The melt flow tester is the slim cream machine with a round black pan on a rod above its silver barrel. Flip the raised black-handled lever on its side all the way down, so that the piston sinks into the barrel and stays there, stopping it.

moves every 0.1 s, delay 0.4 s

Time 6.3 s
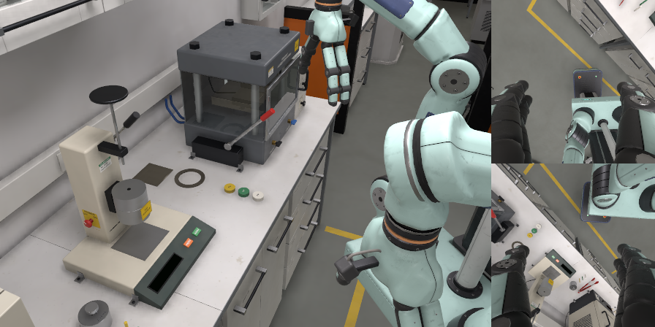C537 R542617490500600500536500407153t500408677i515590678m485590678e609597461 L543635334500600500464500593152t500592677i515409678m485409678e624601348

hold
R494503504500498502500e498500500
R484507510499494504500e493500498
R474511516499491507500e488500497
R467514519499489509500
R463515521499488511500e490499507
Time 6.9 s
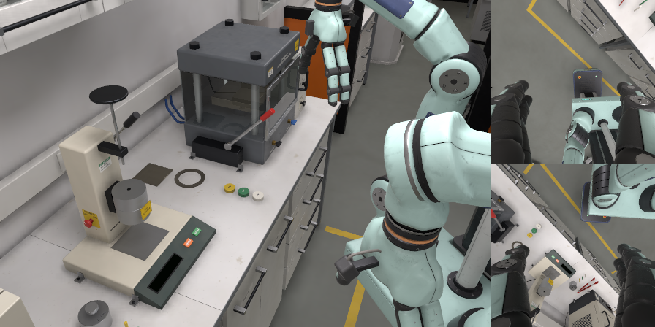C537 R542617490500600500537500407153t500408677i515590678m485590678e609597461 L543635334500600500464500593152t500592677i515409678m485409678e624601348

R459516522498486512500e492497516
R457518522498485513500e492497520
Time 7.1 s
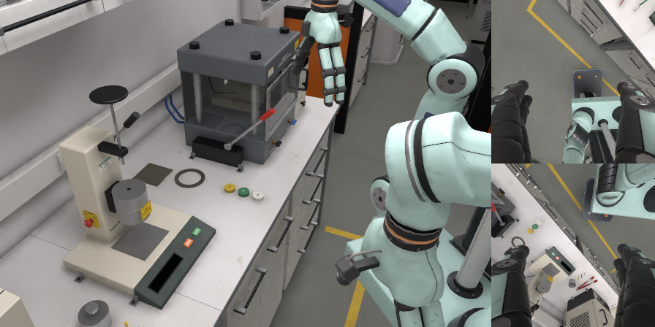C537 R538619493496600499542500409153t500408677i515590678m485590678e608597461 L544635334500600500464500593152t500592677i515409678m485409678e624601348

R455519521498485513500
R453519519498485514500
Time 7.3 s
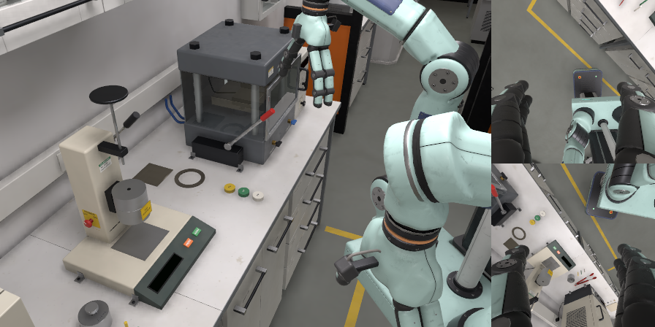C537 R530622497491600497549502413153t500408677i515590678m485590678e605597461 L543636334500600500464500593152t500592677i515409678m485409678e624601348

R453518517499485514500
R453518516499485514500
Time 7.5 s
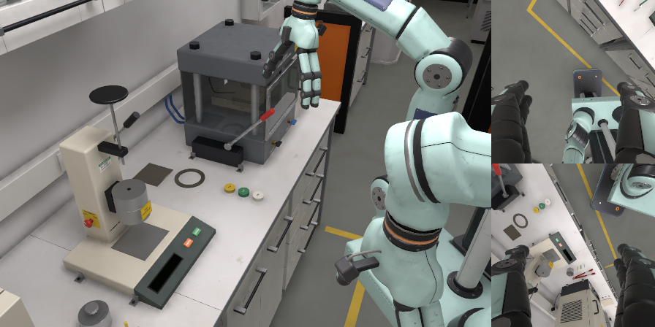C537 R521626501483598494558505418153t500408677i515590678m485590678e603596465 L544635334500600500464500593152t500592677i515409678m485409678e624601348

R452518515498485514500
R451519514498485513500
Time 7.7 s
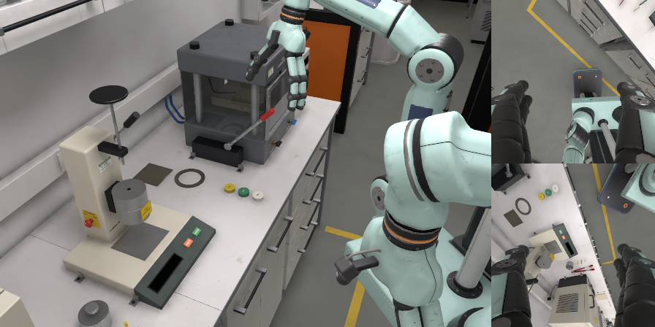C537 R511630505476597490566509425153t500408677i515590678m485590678e600596470 L543635334500600500464500593152t500592677i515409678m485409678e624601348

R450519512499485513500
R449519510499485514500
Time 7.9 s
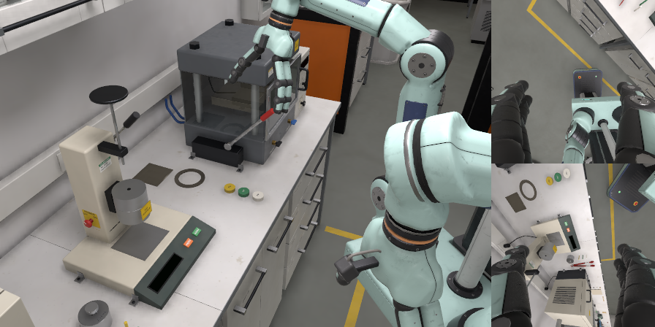C537 R501634509469594486572514433153t500408677i515590678m485590678e598596476 L543635334500600500464500593152t500592677i515409678m485409678e624601348

R449519508498485514500
R449519507498486513500
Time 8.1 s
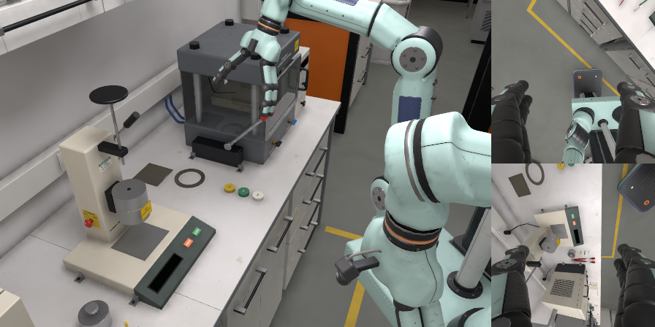C537 R491637511463591480578519441153t500408677i515590678m485590678e595596484 L544635334500600500464500593152t500592677i515409678m485409678e624601348

R450518506498486512500
R451517504498486512500
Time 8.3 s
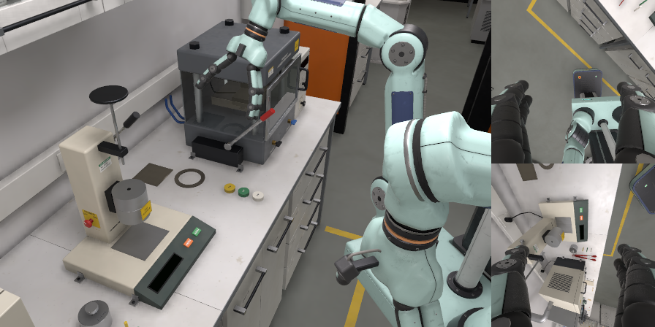C537 R480641514458587475582526449153t500408677i515590678m485590678e591598493 L543635334500600500464500593152t500592677i515409678m485409678e624601348

R452516503498487512500
R452516501498487512500
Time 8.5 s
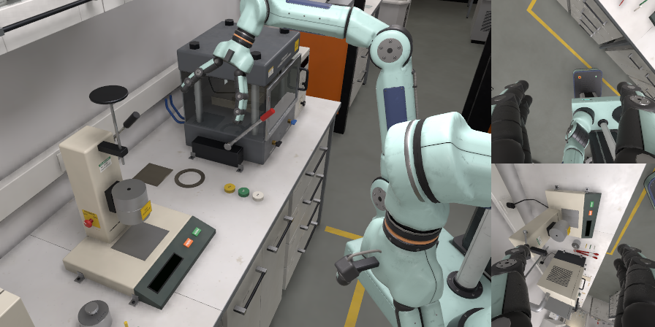C537 R472644515454584470584531456153t500408677i515590678m485590678e586601503 L543635334500600500464500593152t500592677i515409678m485409678e624601348

R452516501499487512500
R451517500499487512500e457543528
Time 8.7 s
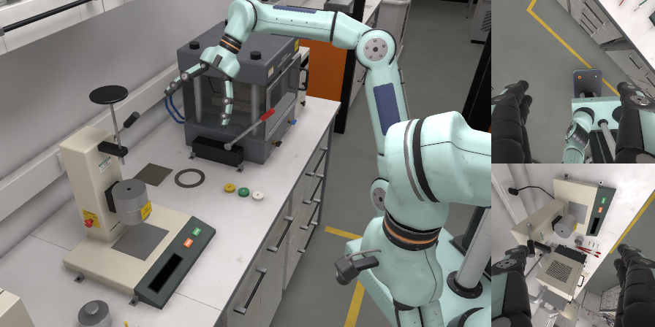C537 R462648516451579464586536464153t500408677i515590678m485590678e580606514 L543635334500600500464500593152t500592677i515409678m485409678e624601348

R456515499499489510500e459541520
R465512499498492508500e465534511
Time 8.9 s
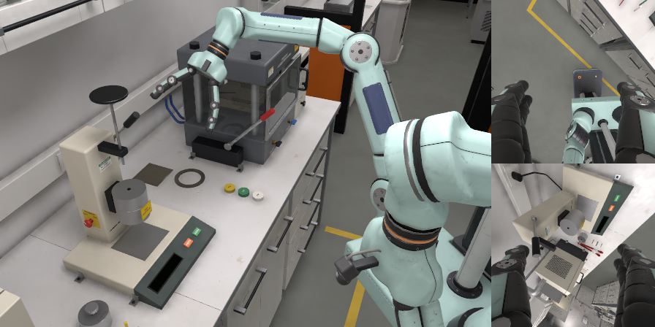C537 R449652516449574456586544474153t500408677i515590678m485590678e573612524 L543635334500600500464500593152t500592677i515409678m485409678e624601348

R479506498499495506500e479520504
R491503499
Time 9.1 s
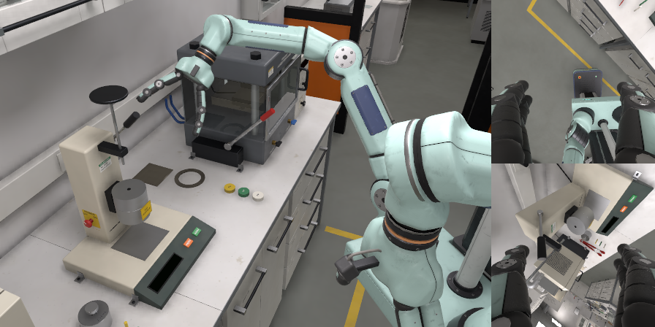C537 R442655516448570452585549480153t500408677i515590678m485590678e564620530 L543635334500600500464500593152t500592677i515409678m485409678e624601348

hold
hold
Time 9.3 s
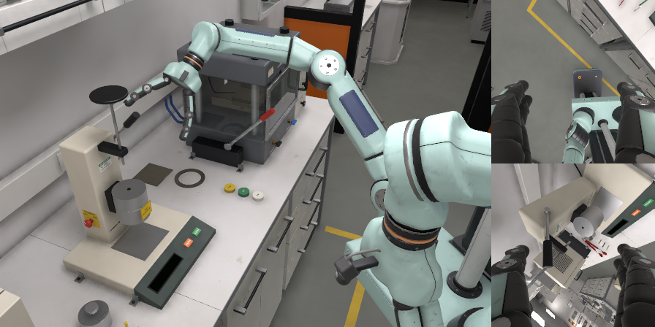C537 R430659516448566446582555488153t500408677i515590678m485590678e554629535 L543635334500600500464500593152t500592677i515409678m485409678e624601348

hold
R498502491500499501500
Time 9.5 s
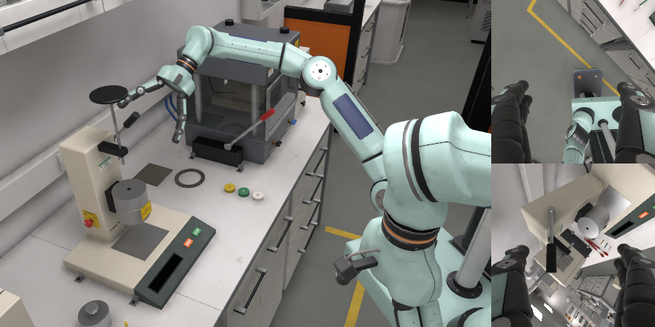C537 R427660516447563443581558490153t500408677i515590678m485590678e549634535 L543636334500600500464500593152t500592677i515409678m485409678e624601348

R498505483499498501500
R502511478499497502500
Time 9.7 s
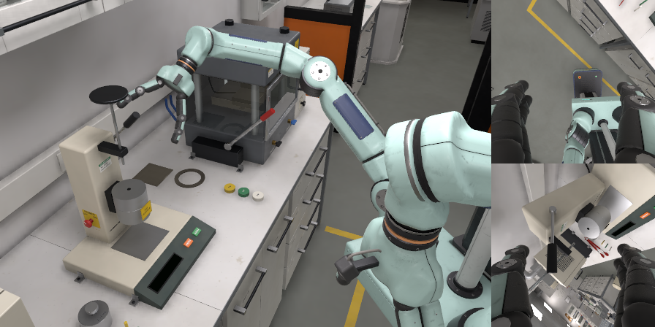C537 R427660516447563444580558490153t500408677i515590678m485590678e548635536 L544635334500600500464500593152t500592677i515409678m485409678e624601348

R507516478499497502500
R514520482499497502500
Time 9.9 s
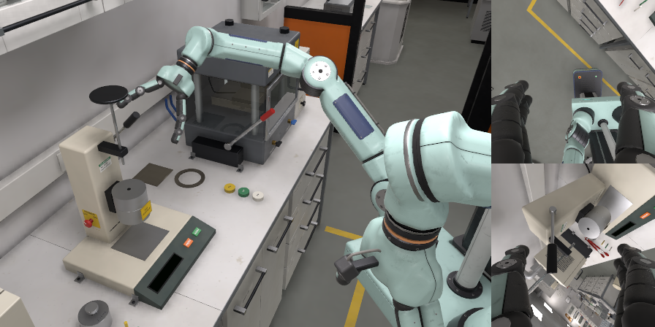C537 R427660516447563444580559490153t500408677i515590678m485590678e549635536 L543635334500600500464500593152t500592677i515409678m485409678e624601348

R519523488499497502500
R522528490499496502500e523497514
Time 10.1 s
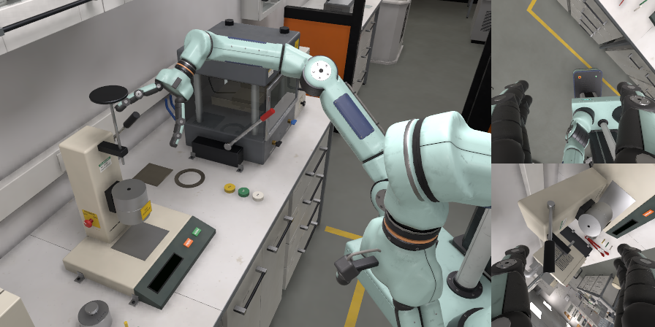C537 R426661511447562442580559491153t500408677i515590678m485590678e549634535 L543635334500600500464500593152t500592677i515409678m485409678e624601348

R522533491498496502500
R519537493498496502500t500503502
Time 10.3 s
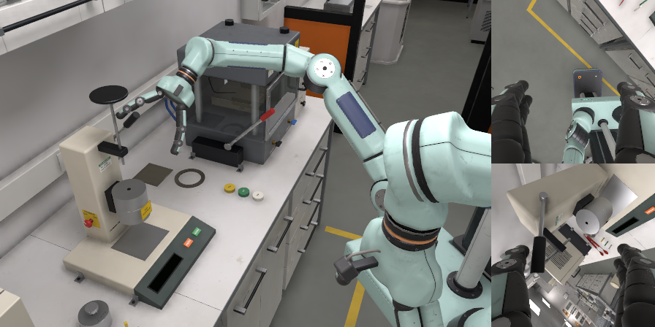C537 R427664507447561441579560492153t500408677i515590678m485590678e552633536 L543636334500600500464500593152t500592677i515409678m485409678e624601348

R515540495499495502500t500504502
R510543497499495502500t500505502
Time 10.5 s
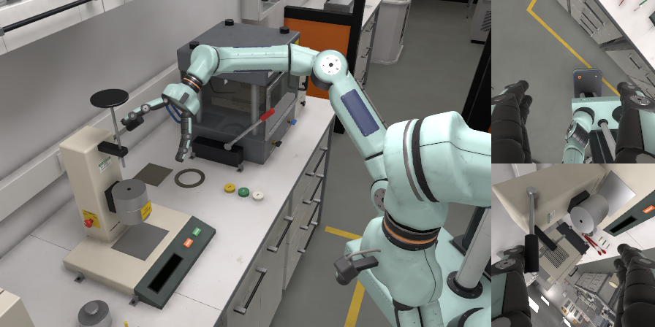C537 R431669505447560440578562493153t500406676i515590678m485590678e556631538 L543635334500600500464500593152t500592677i515409678m485409678e624601348

R505543499499496502500t500506502e498524520
R501540501499496502500t500506502
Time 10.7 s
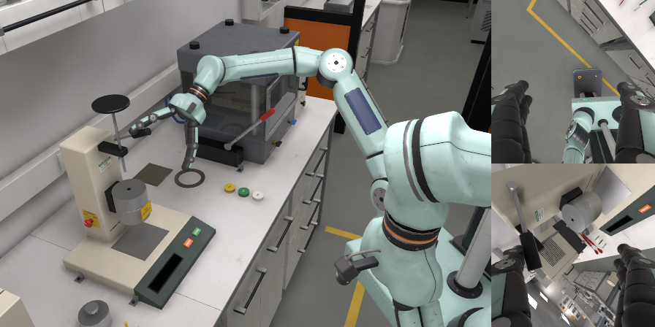C537 R437677502448558437577563494153t500405675i515590678m485590678e561631541 L543635334500600500464500593152t500592677i515409678m485409678e624601348

R498536503499497502500
R496527503499498501500t500505502
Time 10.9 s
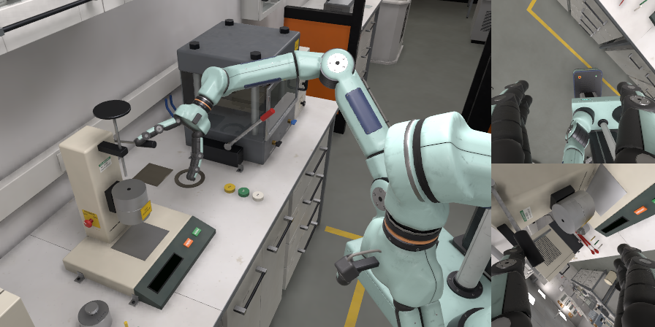C537 R439683502449557435576564496153t500405675i515590678m485590678e563633544 L544635334500600500464500593152t500592677i515409678m485409678e624601348

R496518503499499500500
R498509502t500504502
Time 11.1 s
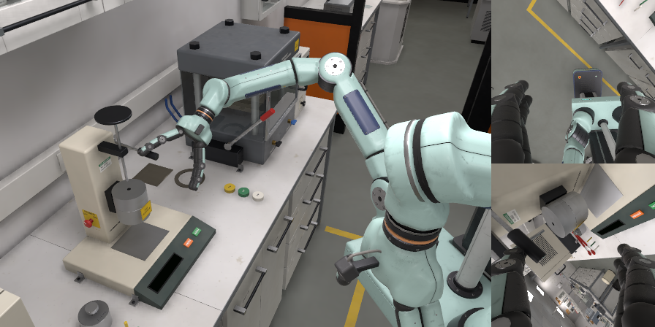C537 R440695501450555433575566498153t500407676i515590678m485590678e562637548 L543635334500600500464500593152t500592677i515409678m485409678e624601348

hold
hold
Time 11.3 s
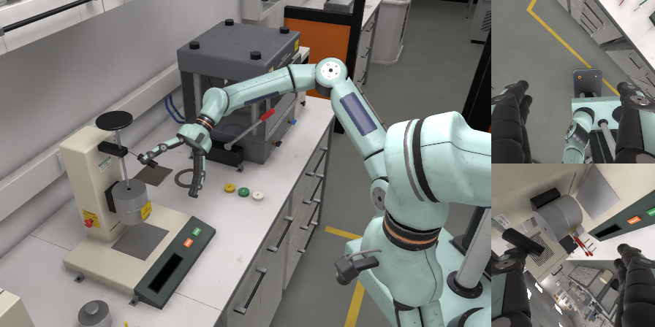C537 R440700501451554432574567500153t500408676i515590678m485590678e561643552 L543635334500600500464500593152t500592677i515409678m485409678e624601348

hold
Rt500506503
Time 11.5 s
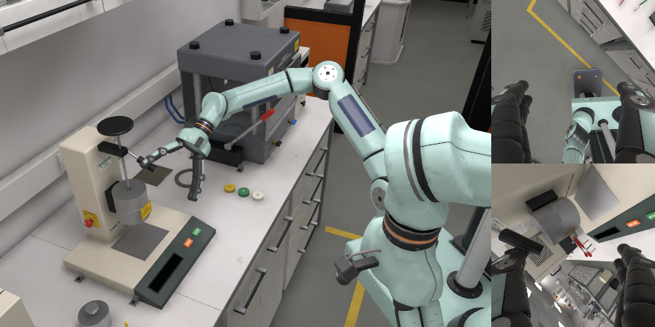C537 R439704501451553430573568500153t500408676i515590678m485590678e560646553 L544635334500600500464500593152t500592677i515409678m485409678e624601348

hold
R503496503
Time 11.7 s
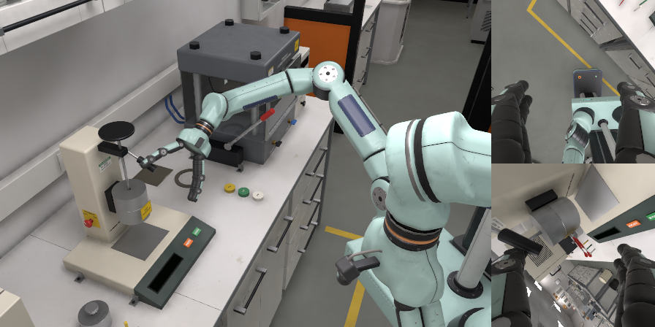C537 R439704502451552430573569500153t500407676i515590678m485590678e560646554 L544635334500600500464500593152t500592677i515409678m485409678e624601348

R510486504t500507503
R520476506
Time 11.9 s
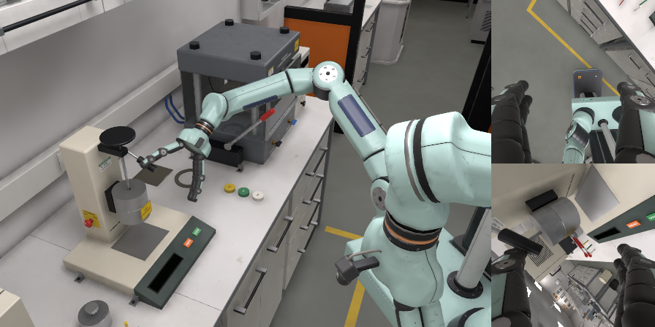C537 R439704502451552431573569500153t500407676i515590678m485590678e560646554 L544635334500600500464500593152t500592677i515409678m485409678e624601348

R530468508t500501500e530475496
R537468511t500496498e536474496
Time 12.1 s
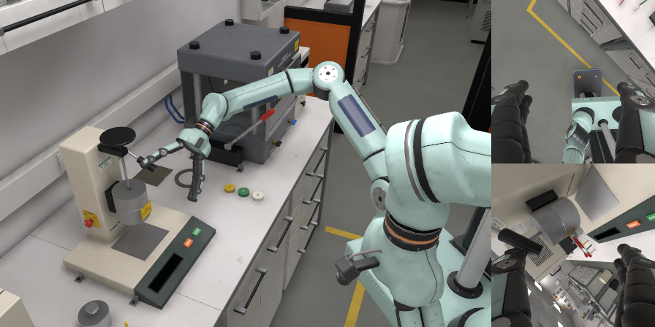C537 R439704502451552431573569500153t500407676i515590678m485590678e560646554 L544635334500600500464500593152t500592677i515409678m485409678e624601348

R540472513e537472492
R537478512e531470485
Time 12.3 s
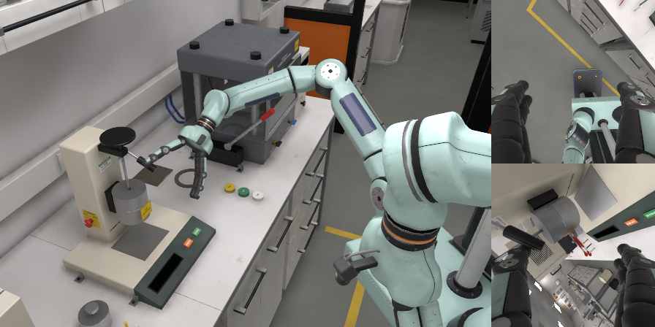C537 R442701503451553431573568500153t500412679i515590678m485590678e562644553 L543636334500600500464500593152t500592677i515409678m485409678e624601348

R531483510t500498499 L500500500
R520489506
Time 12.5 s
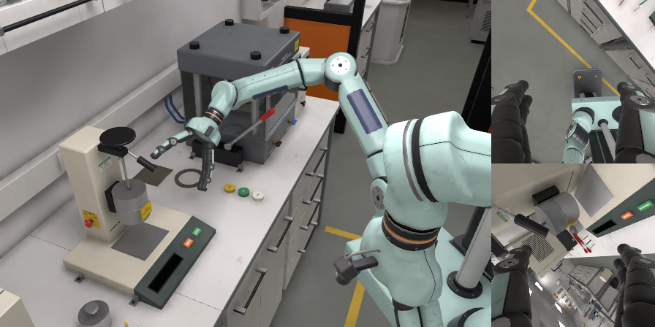C537 R447696504451553431574568500153t500413679i515590678m485590678e568638552 L543635334500600500464500593152t500592677i515409678m485409678e624601348

R508495503
hold
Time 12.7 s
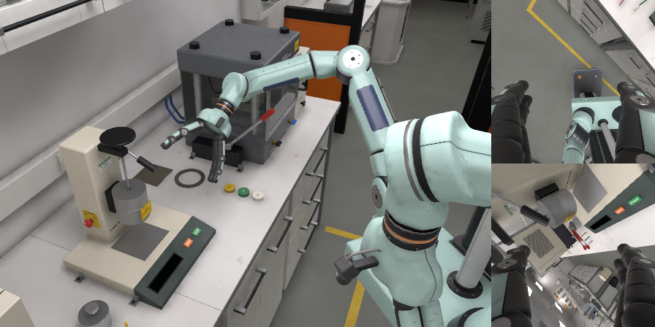C537 R457689508450553431574568499153t500409677i515590678m485590678e576632551 L543635334500600500464500593152t500592677i515409678m485409678e624601348

hold
hold
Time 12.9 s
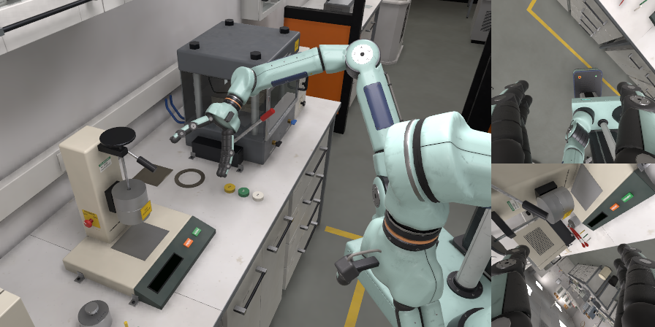C537 R463685510450553431574568499153t500409677i515590678m485590678e582626547 L544635334500600500464500593152t500592677i515409678m485409678e624601348

hold
hold
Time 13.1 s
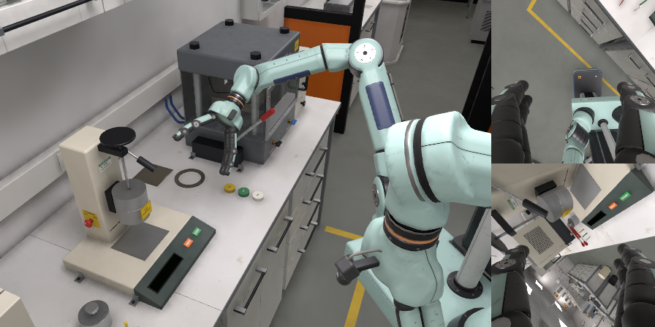C537 R464685510451553431574568499153t500408677i515590678m485590678e584625546 L544635334500600500464500593152t500592677i515409678m485409678e624601348

R501500501
hold
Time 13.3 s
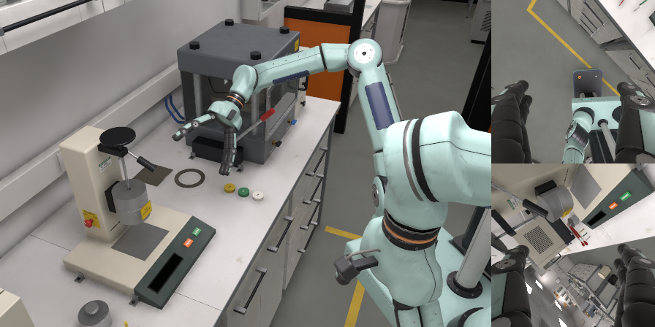C537 R464685510451553431574567500153t500408677i515590678m485590678e583625546 L543635334500600500464500593152t500592677i515409678m485409678e624601348

hold
hold
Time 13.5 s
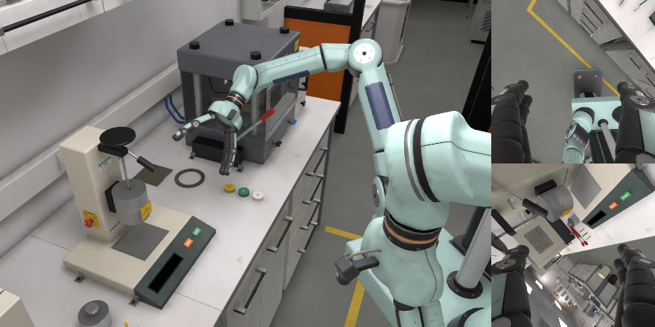C537 R464685510451553431574567500153t500408677i515590678m485590678e583625546 L544635334500600500464500593152t500592677i515409678m485409678e624601348

R500500500
hold
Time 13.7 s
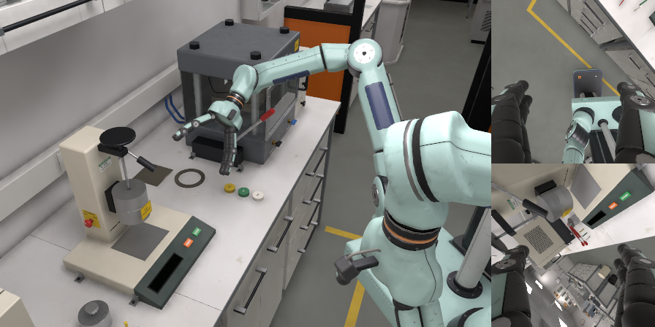C537 R464685510451553431574567500153t500408677i515590678m485590678e583625546 L543635334500600500464500593152t500592677i515409678m485409678e624601348

hold
hold
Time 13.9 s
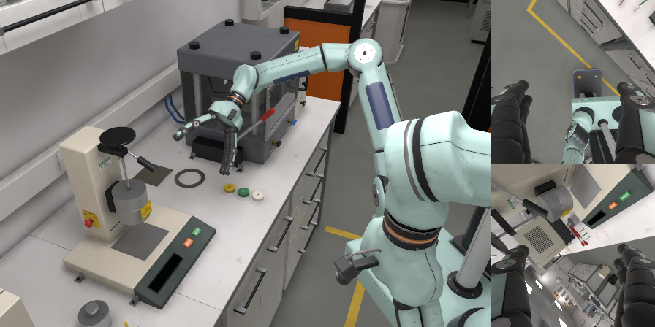C537 R464685510451553431574567500153t500408677i515590678m485590678e584625546 L543635334500600500464500593152t500592677i515409678m485409678e624601348

hold
hold
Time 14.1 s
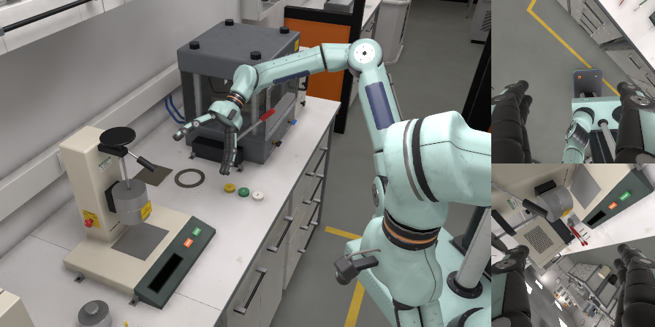C537 R464685510451553431574567500153t500408677i515590678m485590678e584625546 L543635334500600500464500593152t500592677i515409678m485409678e624601348

hold
hold
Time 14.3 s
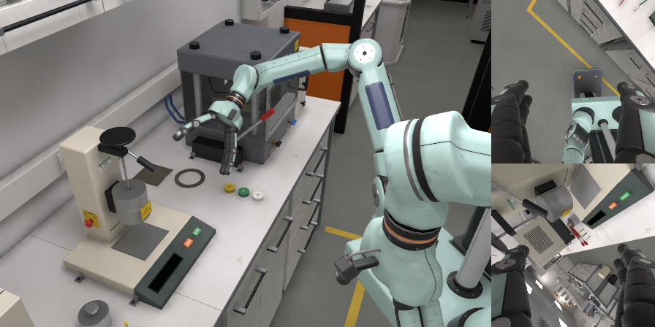C537 R464685510451553431574567500153t500408677i515590678m485590678e584625546 L543635334500600500464500593152t500592677i515409678m485409678e624601348

hold
hold
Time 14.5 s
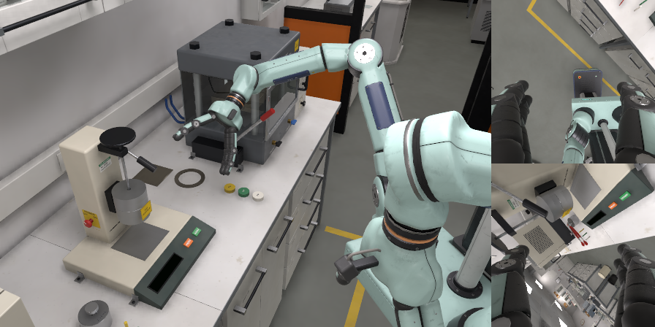C537 R464685510451553431574567500153t500408677i515590678m485590678e584625546 L543635334500600500464500593152t500592677i515409678m485409678e624601348

done
